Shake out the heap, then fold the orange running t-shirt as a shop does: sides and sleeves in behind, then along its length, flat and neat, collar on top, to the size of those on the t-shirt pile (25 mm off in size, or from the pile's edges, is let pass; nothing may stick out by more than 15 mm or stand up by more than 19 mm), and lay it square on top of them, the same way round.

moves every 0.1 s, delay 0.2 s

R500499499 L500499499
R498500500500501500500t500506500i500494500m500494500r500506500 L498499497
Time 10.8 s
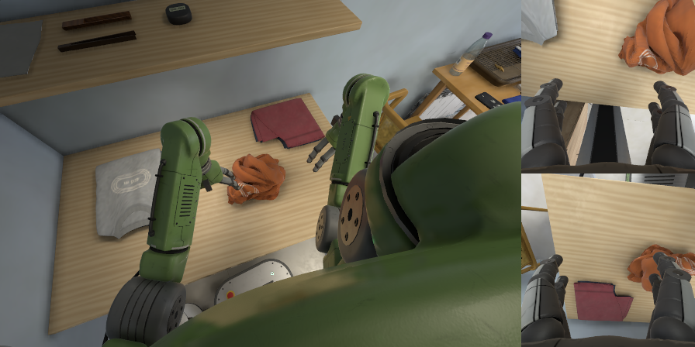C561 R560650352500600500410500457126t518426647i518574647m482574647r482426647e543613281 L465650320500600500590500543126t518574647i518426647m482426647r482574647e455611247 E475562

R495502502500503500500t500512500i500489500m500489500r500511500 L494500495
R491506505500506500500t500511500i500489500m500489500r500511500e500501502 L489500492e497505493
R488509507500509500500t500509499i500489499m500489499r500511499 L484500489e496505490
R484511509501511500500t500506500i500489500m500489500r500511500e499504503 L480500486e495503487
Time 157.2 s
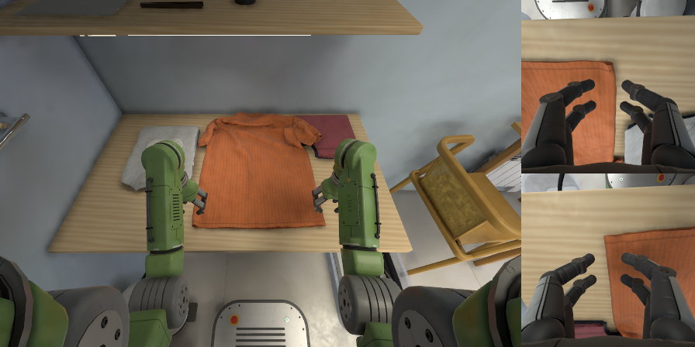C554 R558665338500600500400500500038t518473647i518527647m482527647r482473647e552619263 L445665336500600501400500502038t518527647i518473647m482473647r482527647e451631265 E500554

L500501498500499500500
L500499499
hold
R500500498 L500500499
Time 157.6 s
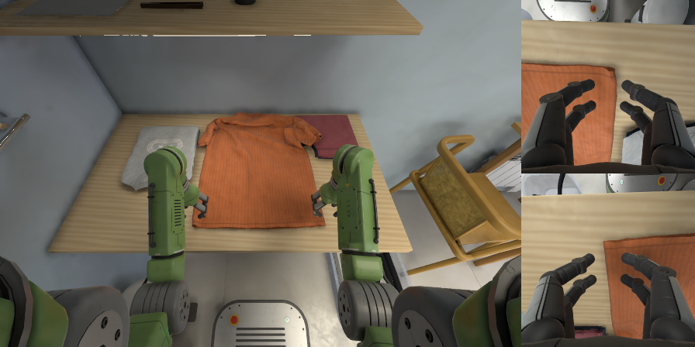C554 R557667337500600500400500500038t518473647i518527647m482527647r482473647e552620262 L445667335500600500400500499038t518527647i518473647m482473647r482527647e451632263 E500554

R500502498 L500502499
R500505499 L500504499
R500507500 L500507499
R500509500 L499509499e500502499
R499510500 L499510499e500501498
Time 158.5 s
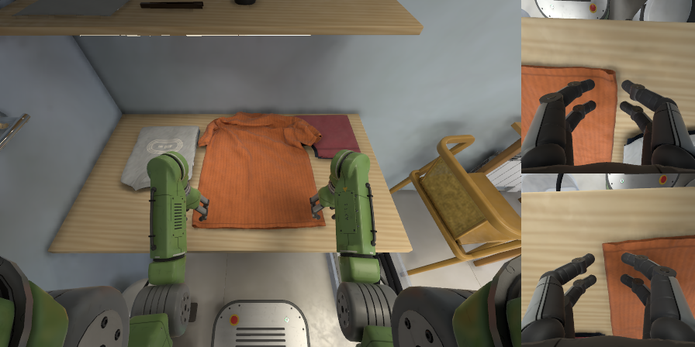C554 R557673337500600500400500500038t518473647i518527647m482527647r482473647e552623261 L444673335500600500400500499038t518527647i518473647m482473647r482527647e451634262 E500554

R500512499 L500511499
R499511499 L499512499
R499510499 L499511499
R500510499 L500510499
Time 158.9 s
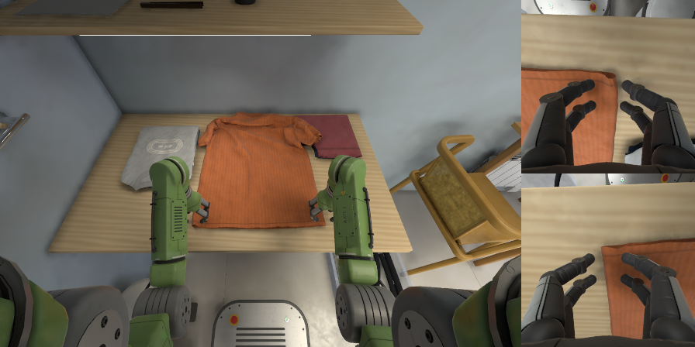C554 R557678337500600500400500500038t518473647i518527647m482527647r482473647e552625261 L444678335501600500400501499038t518527647i518473647m482473647r482527647e451637261 E500554

R500508500 L500508498
R500506499 L500505499
R500503499 L499503499
hold
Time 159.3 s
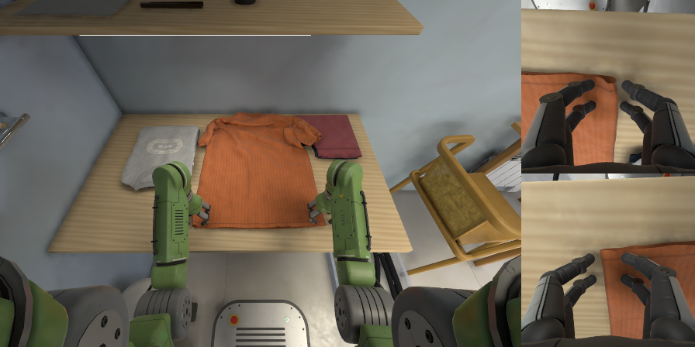C554 R557682337500600500400500500038t518473647i518527647m482527647r482473647e552626261 L444682335501600500400501499038t518527647i518473647m482473647r482527647e451638261 E500554

hold
R500500499500499500500 Li500501500
hold
hold
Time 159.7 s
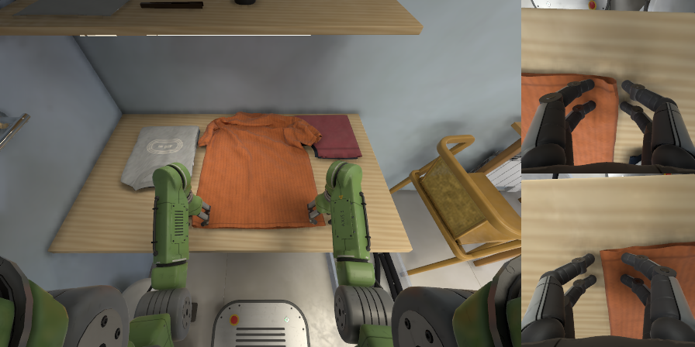C554 R557683337500600500400500500038t518473647i518527647m482527647r482473647e552627261 L444683335501600500400501499038t518527647i518472647m482473647r482527647e451638261 E500554

Rt500506500i500495500m500495500r500505500 Lt500495500i500505500m500506500r500495500
hold
Rt500506500i500495500m500495500r500505500 Lt500495500i500505500r500495500
Rt500506500i500495500m500495500r500505500 Lt500495500i500505500m500506500r500495500
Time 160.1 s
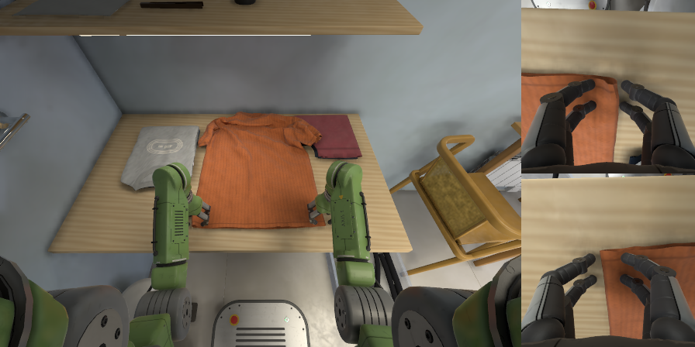C554 R557683337500600500400500499031t518478647i518524647m482524647r482476647e552627261 L444683335501600500400501499031t518523647i518475647m482476647r482524647e451638261 E500554

Rt500506500i500495500m500495500r500505500 Lt500495500i500505500m500506500r500495500
Rt500506500i500495500m500495500r500505500 Lt500495500i500505500m500506500r500495500
Rt500506500i500495500m500495500r500505500 Lt500495500i500505500m500506500r500495500
Rt500506500i500495500m500495500r500505500 Lt500495500i500505500m500506500r500495500
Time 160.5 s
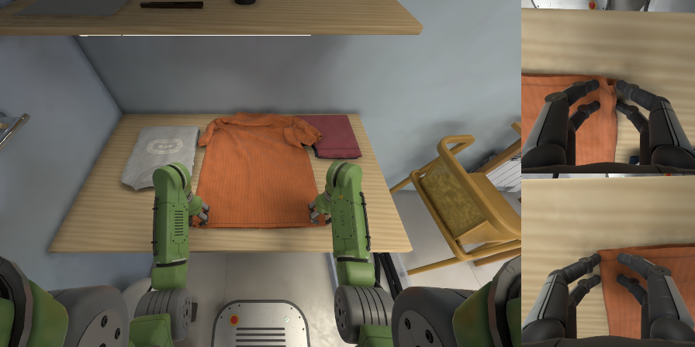C554 R557683337500600500400500499019t518485647i518519647m482519647r482482647e552627261 L444683335501600500400501499021t518517647i518481647m482482647r482519647e451638261 E500554

Rt500506500i500495500m500495500r500505500 Lt500495500i500505500m500506500r500495500
Rt500506500i500494500m500494500r500505500 Lt500495500i500505500m500506500r500494500
Rt500506500i500494500m500494500r500505500 Lt500495500i500505500m500507499r500494500
Rt500506500i500493500m500494500r500506500 Lt500495500i500506500m500507499r500494500
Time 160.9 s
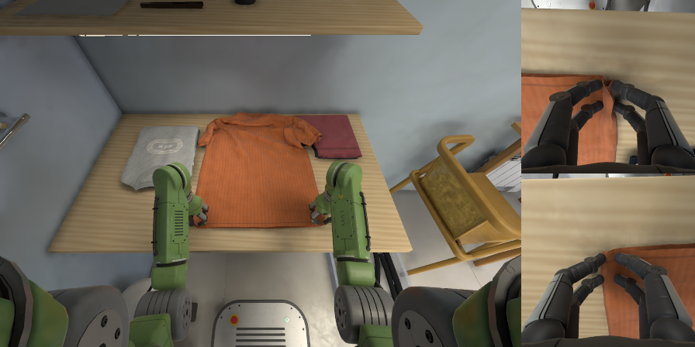C554 R557683337500600500400500499008t518492647i518516647m482514647r482487647e552627261 L444683335501600500400501499010t518511647i518485647m482487647r482513647e451638261 E500554

Rt500506499i500493499m500494499r500506499 Lt500495500i500506500m500507499r500494500
Ri500492498m500494499r500506499 Lt500495500i500506500m500506500r500494500
Ri500496498m500494499r500506499 Lt500494499i500507499m500507499r500493499
Rm500494499 Lt500493499i500502499m500505499r500492499
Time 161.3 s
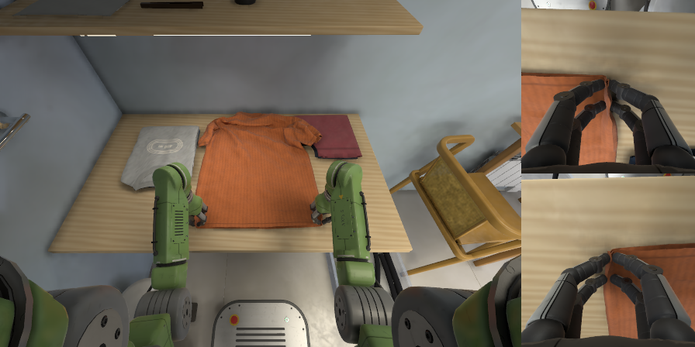C554 R557682337500600500400500499001t518497647i518514648m482510647r482492647e552626261 L444683335501600500400501499002t518507647i518488648m482491648r482508648e451638261 E500554

Rm500498499r500506499 Lt500491496i500514494m500514494r500487494
Ri500496499r500507499 Lt500478487i500533481m500533480r500468480
Rt500502499m500497499r500505499 Lt500467477i500548465m500547463r500454463
Rt500514492i500477489m500477488r500520488 Lt500465473i500551459m500551457r500451457
Rt500526483i500460475m500460474r500536473
Rt500534474i500450461m500450459r500546459
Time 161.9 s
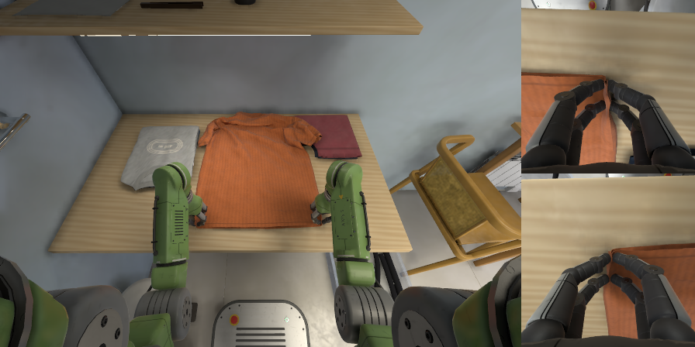C554 R557683337500600500400500499000t518498646i518514647m482510647r482495647e552627261 L444683335501600500400501499000t518503647i518488648m482491648r482507648e451638261 E500554

Rt500534474
hold
Ri500451462
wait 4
R500496498 L500496498
R500491497 L500491497
R500489496 L500490496
R500491491 L500492491
R500494472 L499494474
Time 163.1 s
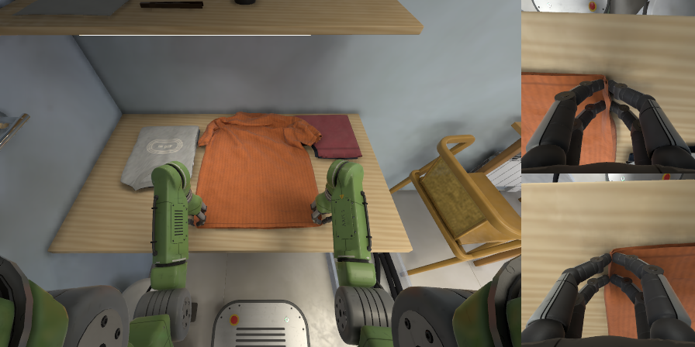C554 R557680336500600500400500499000t518498646i518514647m482510647r482495646e552626260 L444680334501600500400501499000t518503647i518488648m482491648r482507648e451637260 E500554

R501497454 L500496457
R501499458 L500498461
R500501475 L500500477
R500504490 L500504491
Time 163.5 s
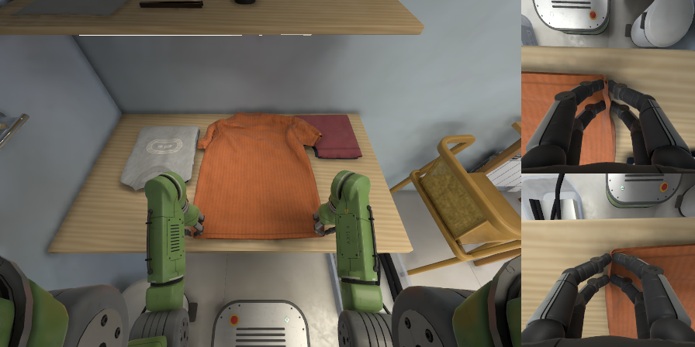C554 R557678323500600501400500499000t518498646i518514647m482510647r482495646e551625246 L444678321501600501400501499000t518503647i518488648m482491648r482507648e453637248 E500554

R500507496 L500507497
R501506499r500545461 L500507499
R500505499 L500505499
hold
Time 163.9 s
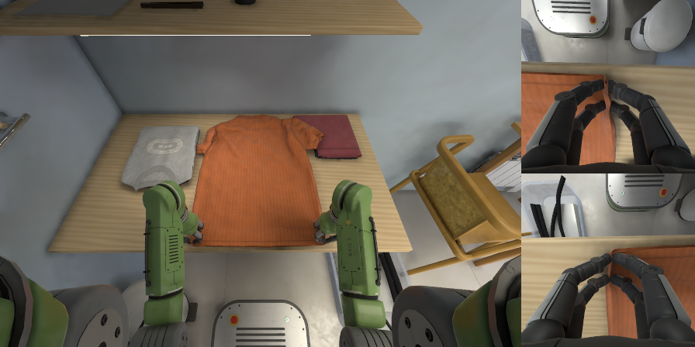C554 R557680319500600500400500499000t518498646i518514647m482510647r482495646e551626243 L444681318501600500400501499000t518503647i518488648m482491648r482507648e453638244 E500554

hold
hold
hold
hold
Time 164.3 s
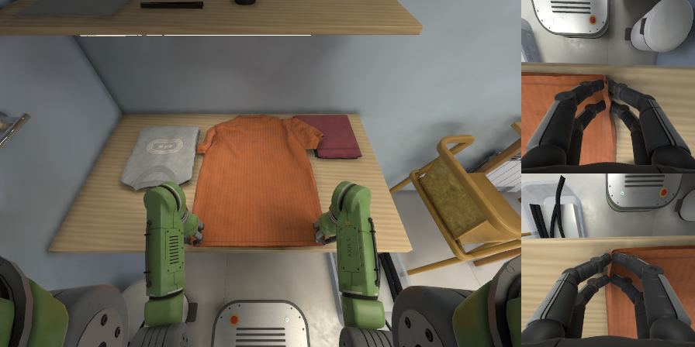C554 R557681320500600500400500499000t518498646i518514647m482510647r482495646e551626243 L444681319501600500400501499000t518503647i518488648m482491648r482507648e453638245 E500554

hold
R501500499
R501500500 L500500500
hold
hold
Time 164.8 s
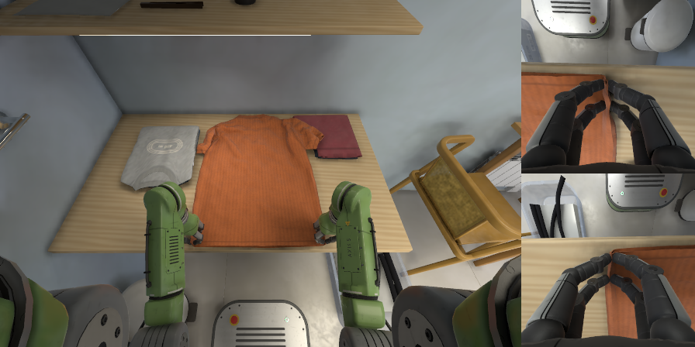C554 R557681320500600500400500499000t518498646i518514647m482510647r482495646e551626243 L444681319501600500400501499000t518503647i518488648m482491648r482507648e453638245 E500554

hold
Rt500529478i500455467m500455466r500541467
Rt500509491i500474485m500476485r500520486
Rt500484499i500502497m500505497r500490498
Rt500476501i500514500m500517500r500479501
Rt500475501i500519501m500521500r500476501
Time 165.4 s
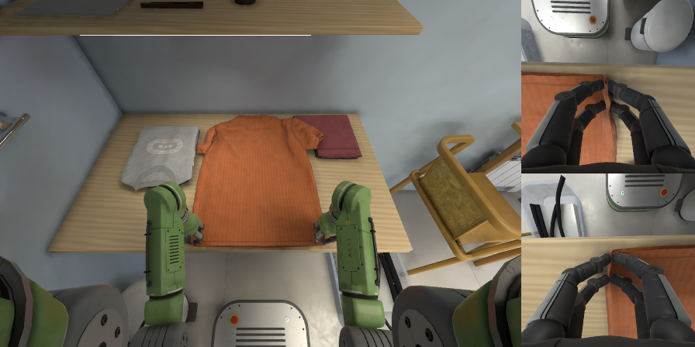C554 R557681320500600500400500499000t518496645i518512646m482510647r482494646e551626244 L444681319501600500400501499000t518503647i518488648m482491648r482507648e453638245 E500554

Rt500485501i500515502m500517502r500482502
Rt500496500i500506500m500506500r500493500
Ri500501500r500499500
Rt500502500i500499500m500499500r500501500
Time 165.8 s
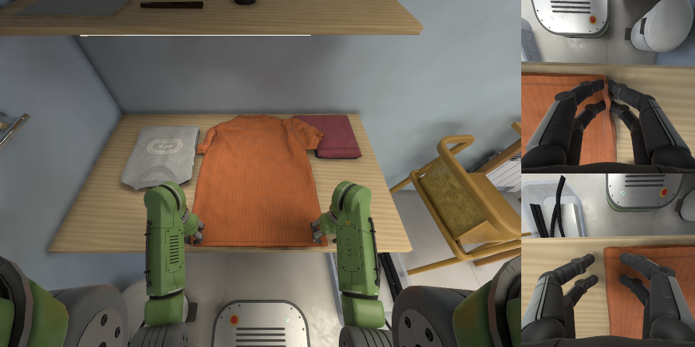C554 R557681320500600500400500499040t518471646i518527646m482528646r482472646e551626243 L444681319501600500400501499000t518503647i518488648m482491648r482507648e453638245 E500554

hold
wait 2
R500492499
R501484499
R501474500
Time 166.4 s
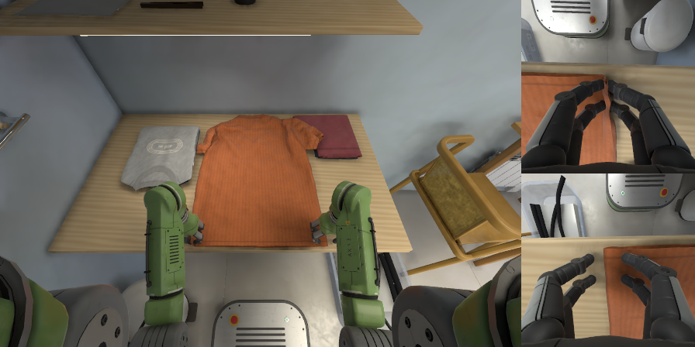C554 R557680320500600500400500499038t518473646i518527646m482527646r482473646e551626243 L444681319501600500400501499000t518503647i518488648m482491648r482507648e453638245 E500554

R501468502
R500466504502499500500
R499467507503498499500
R496469512504497499500
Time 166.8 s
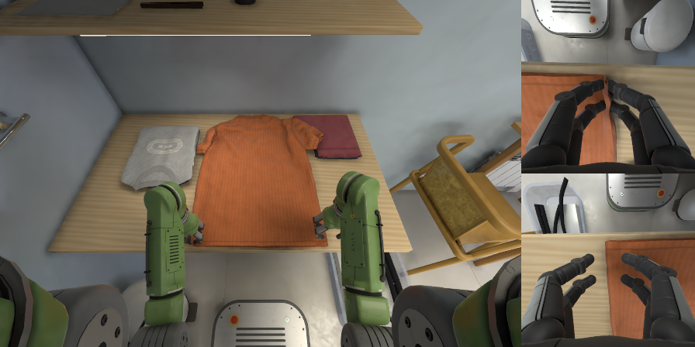C554 R558668321500600501400500498038t518473646i518527646m482527646r482473646e551621245 L444681319501600500400501499000t518503647i518488648m482491648r482507648e453638245 E500554

R494471519505496500500
R492474527506495500500
R490476534506495499500
R488479541506495499500
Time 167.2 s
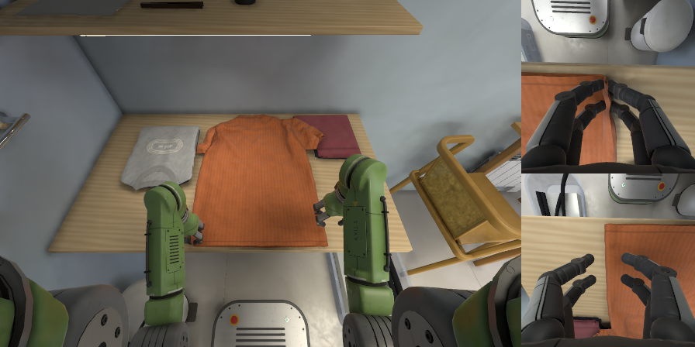C554 R555656329500600508400501493038t518473646i518527646m482527646r482473646e551617251 L444681319501600500400501499000t518503647i518488648m482491648r482507648e453638245 E500554

R486482545506495500500
R486486546506495500500
R487490543506496500500
R489494534505497500500
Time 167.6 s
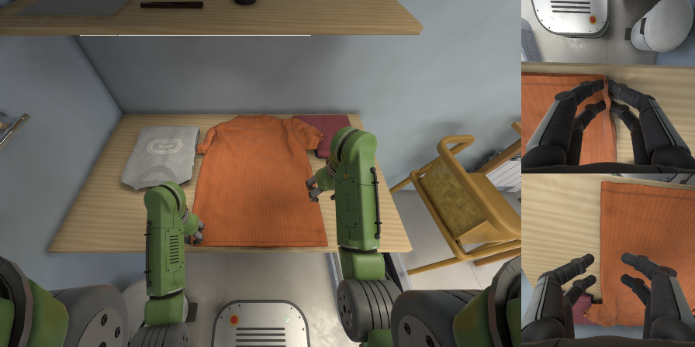C554 R550648348501599516401503485038t518473646i518527646m482527646r482473646e551615266 L444681319501600500400501499000t518503647i518488648m482491648r482507648e453638245 E500554

R492497524504498500500
R496499512
hold
hold
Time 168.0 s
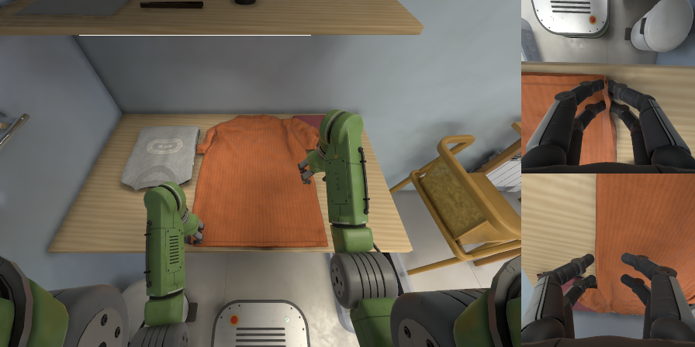C554 R546647359500598521402504483038t518473646i518527646m482527646r482473646e550615275 L444681319501600500400501499000t518503647i518488648m482491648r482507648e453638244 E500554

hold
hold
B500500501
L501500499500501500500 B500500502
L502500500 B501499504
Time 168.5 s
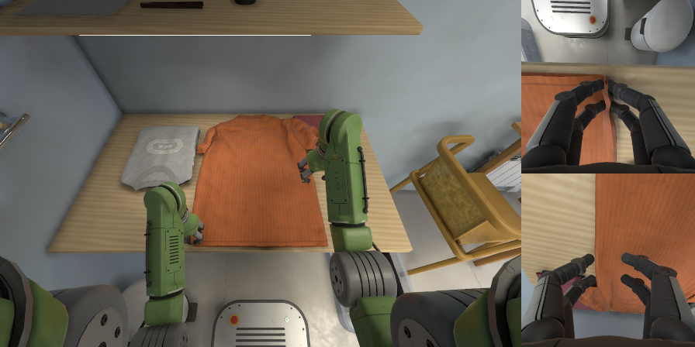C554 R546647359500598521402504483038t518473646i518527646m482527646r482473646e550616275 L444681319501600500400501499000t518503647i518488648m482491648r482507648e453638245 E500554

L503500500500501500500 B502499506
L504499500500501500500 B502499508
L505499501500502500500 B502499509
L505500501500502500500 B503499511
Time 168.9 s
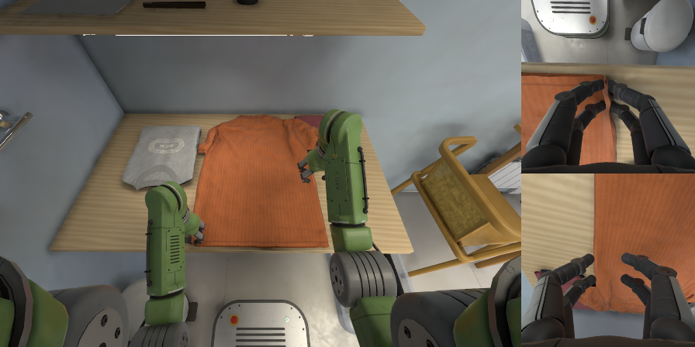C554 R546647359500598521402504483038t518473646i518527646m482527646r482473646e550616275 L445681319501600500400501501000t518503647i518488648m482491648r482507648e453638245 E500554

R500499499 L506500501500503500500 B503499512
L507500501500503500500 B503498514
L508499501500503500500 B503498515
L509499501500503500500 B504498517
